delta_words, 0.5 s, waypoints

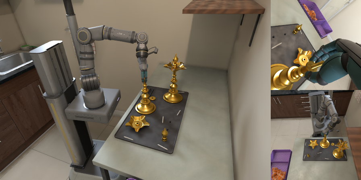R 23 452 811, -1 100 0, -8 0 -100, 20, tips 12 24 104, 20 56 105, 5 55 105. Base. Camera 660, -3 54 84, 100 6 0

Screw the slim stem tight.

R left 1 up 1 near 1 cw 43 close 15t503510497i499496499m500496499
